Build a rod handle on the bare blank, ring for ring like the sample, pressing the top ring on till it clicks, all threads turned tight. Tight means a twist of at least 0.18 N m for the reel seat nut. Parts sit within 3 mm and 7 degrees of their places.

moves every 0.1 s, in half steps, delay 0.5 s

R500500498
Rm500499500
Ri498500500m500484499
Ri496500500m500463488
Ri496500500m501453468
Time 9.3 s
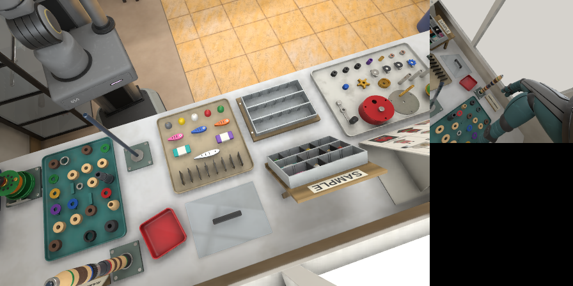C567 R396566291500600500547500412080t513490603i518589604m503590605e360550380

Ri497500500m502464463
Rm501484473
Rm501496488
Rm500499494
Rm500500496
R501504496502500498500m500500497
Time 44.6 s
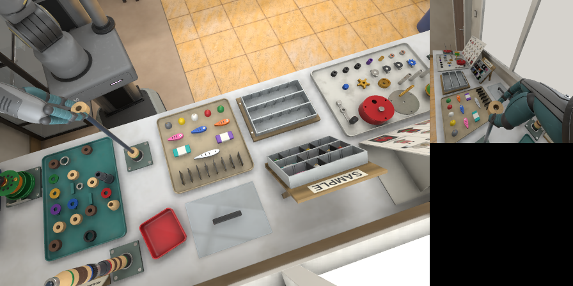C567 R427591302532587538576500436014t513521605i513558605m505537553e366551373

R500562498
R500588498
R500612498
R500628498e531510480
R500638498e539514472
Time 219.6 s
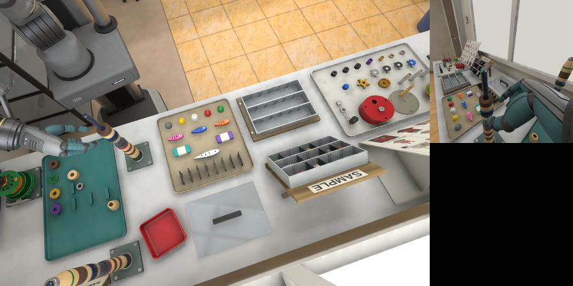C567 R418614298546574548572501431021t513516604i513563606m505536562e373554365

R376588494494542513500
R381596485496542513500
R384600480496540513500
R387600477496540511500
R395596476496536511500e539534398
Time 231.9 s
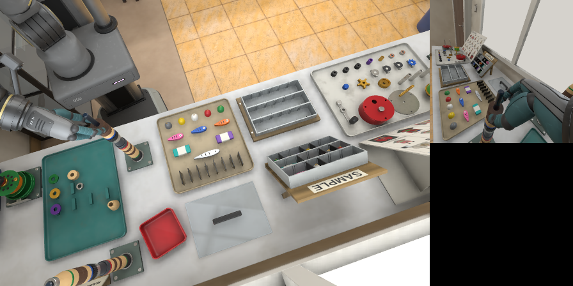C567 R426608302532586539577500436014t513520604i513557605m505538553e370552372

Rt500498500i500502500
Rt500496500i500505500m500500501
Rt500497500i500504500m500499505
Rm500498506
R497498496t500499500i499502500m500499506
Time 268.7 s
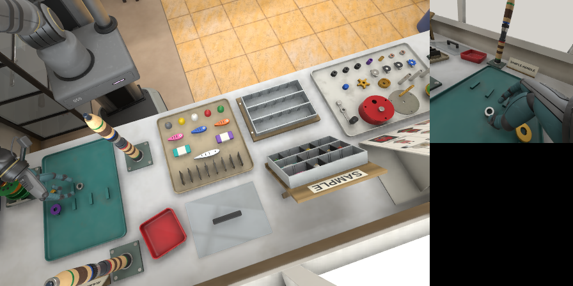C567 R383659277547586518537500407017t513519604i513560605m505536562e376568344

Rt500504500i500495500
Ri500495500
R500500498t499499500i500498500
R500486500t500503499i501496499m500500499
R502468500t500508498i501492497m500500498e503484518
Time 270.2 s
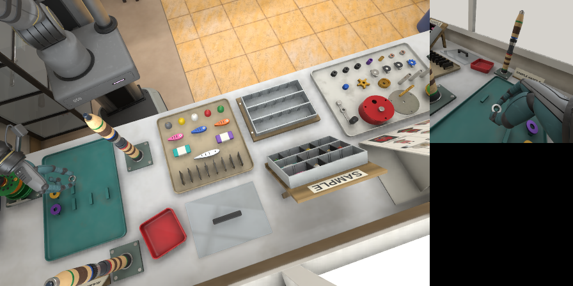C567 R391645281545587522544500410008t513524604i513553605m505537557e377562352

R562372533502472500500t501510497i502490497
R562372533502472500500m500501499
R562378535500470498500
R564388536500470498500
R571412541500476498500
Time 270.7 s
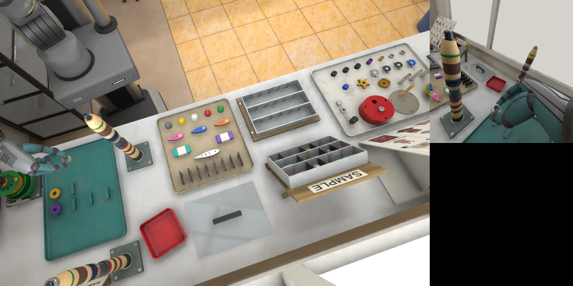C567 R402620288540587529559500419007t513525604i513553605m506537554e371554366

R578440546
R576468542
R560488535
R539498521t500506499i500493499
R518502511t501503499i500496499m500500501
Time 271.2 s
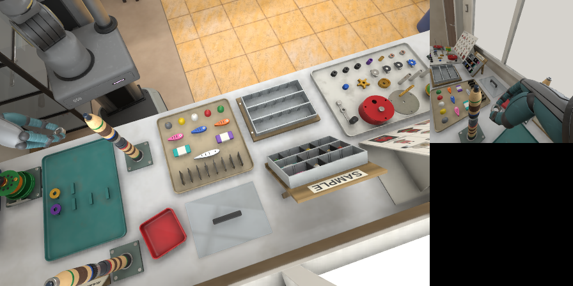C567 R414597295534587536573500432007t513525604i514552605m506538553e369552371

Rm500499502
hold
Rt500505499m500500502
hold
hold
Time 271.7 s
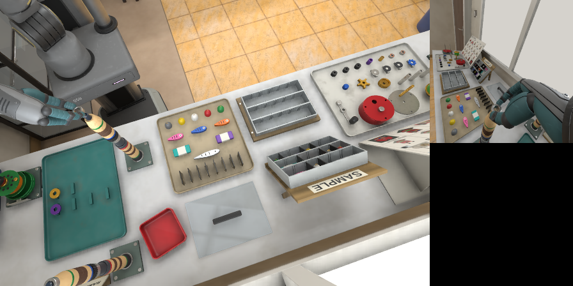C567 R426591302532587538576500435008t513525604i513553605m506538553e368551374

hold
R500500498
hold
hold
R499506496
R499512496
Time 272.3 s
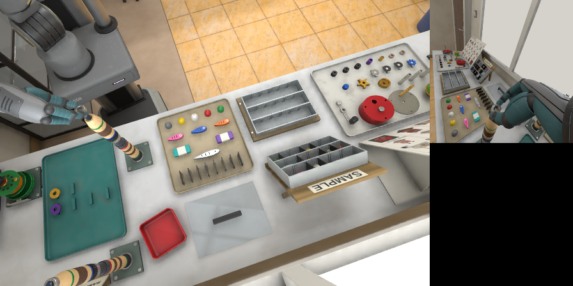C567 R427591302533587538576499435008t514524604i513553605m506537555e368551374

R499520496
R500522498
R500524498
R500522498
R500518498
R500512498t499503499i500497499
Rt500501500i500499500
Rt500499500i500501500
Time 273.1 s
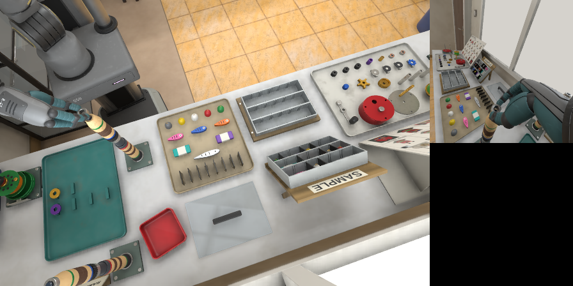C567 R427594302532587538576500435008t514524604i513553605m506537555e368551374

R500500498t500499500i500501500
Rt500498500i500502500
hold
hold
Ri500502500m500500502
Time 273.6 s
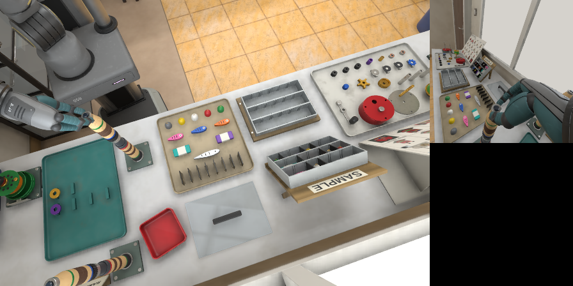C567 R427597302533587538576499435008t514524604i513553605m506537555e368552374

Rm500499503
R500498500t499499500m500499504
R500494500i500501500m500500504
R498488500m500499503
R498482500m500500502
R498480500t500502500i500498500m500500502
R498484500t500504500i500496500
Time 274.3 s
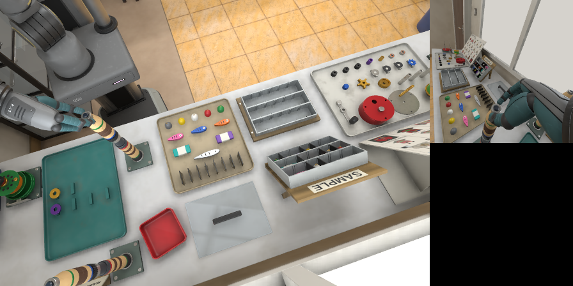C567 R427597302532587538576500435012t514522604i513557605m506537557e368552374

R500490500i500495500
Rt500504500i500495500
R500500498t500503500i500495500
R500506498t500503500
R498510498t499503500
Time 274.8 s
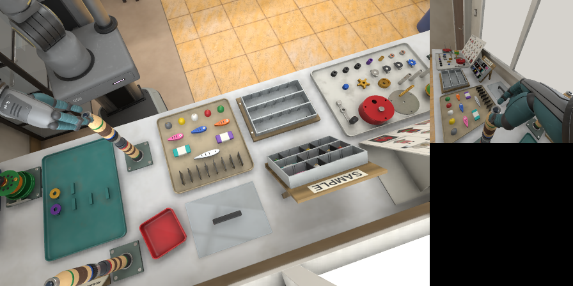C567 R427595302532587538576499435013t513521604i513557605m506536562e368551374

R498516498t501511497i502488496m500500499
R500518498t500501500i500499500m499500500
R500520498t501507498i502491497m500500499
R500524500t501518492i503481491m500500497
R500528500t502525488i505475486
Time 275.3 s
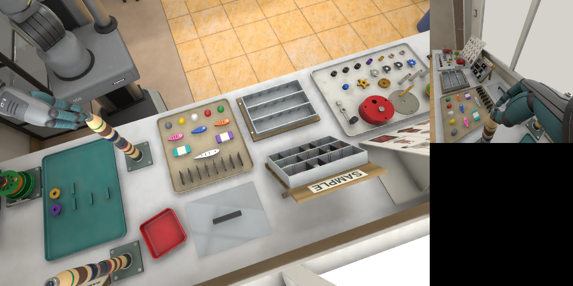C567 R427594302532587538576499435004t513527604i513550605m506536563e368551374

R500532500t500524489i503476487m500500497
Rt500522490m500500497
Rt500519491i503479489
R500522502t499516494i502482492m500500497
R500512502t499513495i502485494
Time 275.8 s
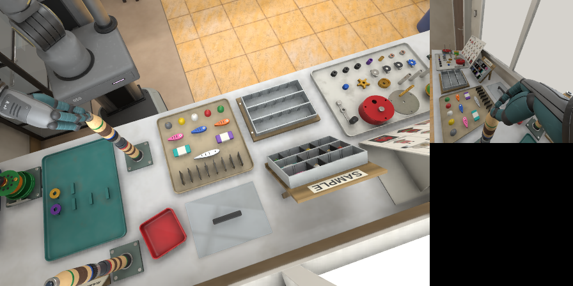C567 R426595302533587537576498435000t516530604i515548605m505537561e368551374

R500504500t499512495i502486494m500500497
R500496502t498512496i501487495
R503490504t498511496
Rt499513495i502486494m500501499
R498490500t500508497i502491496m500500501
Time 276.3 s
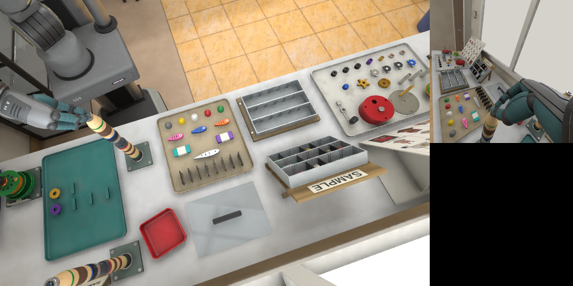C567 R427596302534586537576497435000t515531604i514548605m505537557e368551374

Rt499498500i500501499m500498503
R498498500t499492501i499508500m500500505
R498510498t499489502i498512502m500500504
R500518498m500500503
R500520498t500496500m500500502
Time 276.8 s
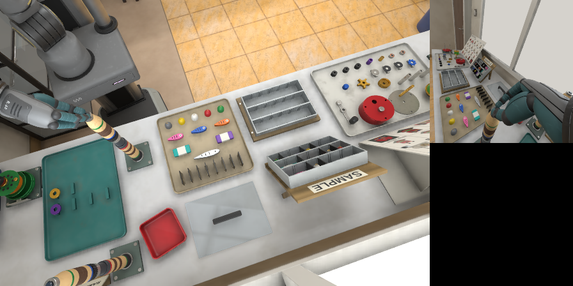C567 R427595302533587538576499435000t514531604i513548605m506537554e368552374

R500516498i500501500m500500502
Rm500500502
hold
Rm500500502
hold
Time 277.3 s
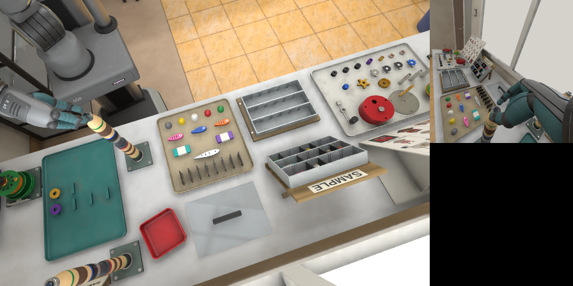C567 R426595302533587538576499435010t513523605i513556605m506536559e368551374

hold
R500502500t500505500i500495500
hold
Ri500495500
Rt500499500i500498500
Rt500503499i501495498m500501499
Rm500500498
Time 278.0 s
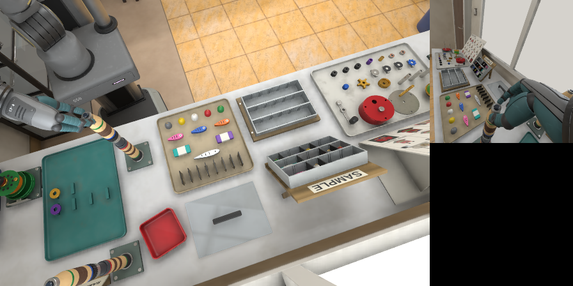C567 R427598302532587538576499435012t513522604i513557605m506536562e368552374

Rt501505499i501495499m500500497
R498498498
R500496498t500504499m500500498
R500496498m500500498
hold
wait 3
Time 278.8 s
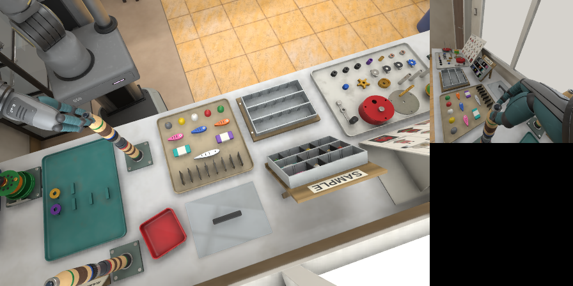C567 R427598302532587538576499435007t513525604i513553606m506536560e368551374

R498496500t500502500i500498500
R498492500t500501500i500501500
R498482498t500499500
R494468499t500498500i500501500
R473452497t500497500i500502500
R450440496t500495500i500505500m500500501
R423432493t500490500i500510499m500500502
R411432491t501488500i500512499m500499503
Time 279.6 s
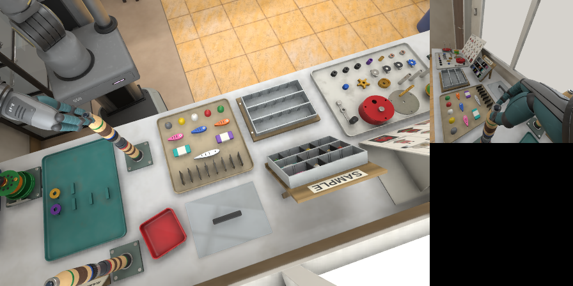C567 R427597302533587538576499435008t512524604i513554606m506536558e368551374

R417444492t501492500m499500503
R438458494t500496500
R462476495i500501500m500501502
hold
hold
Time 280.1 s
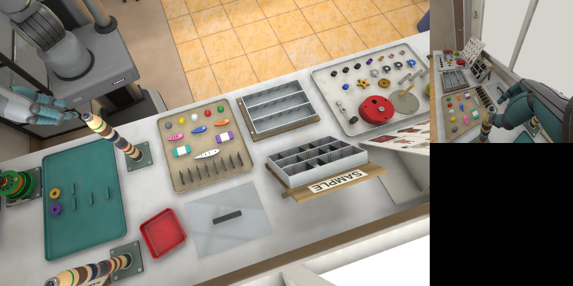C567 R421588302533587538576499435016t512519605i513559606m506536559e366551375

hold
hold
hold
hold
hold
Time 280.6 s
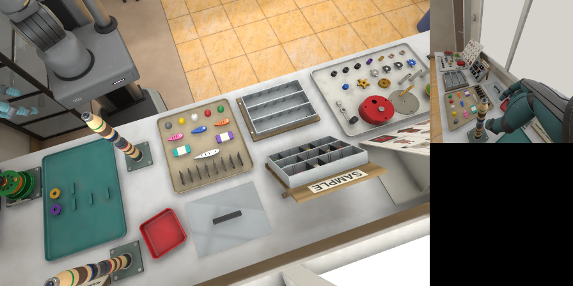C567 R409580301533587538576499435029t513511605i513568605m505536562e364551375

hold
hold
hold
hold
hold
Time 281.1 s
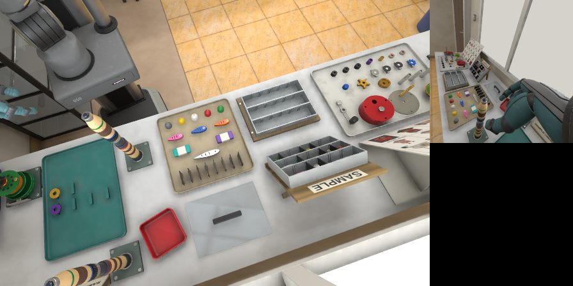C567 R409580301533587538576500435029t513511605i513568605m506537562e364551375

hold
hold
hold
hold
hold
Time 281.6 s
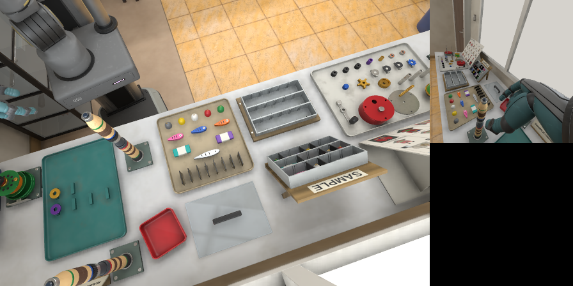C567 R409580301533587538576500435029t513511605i513568605m506537562e364551375

done
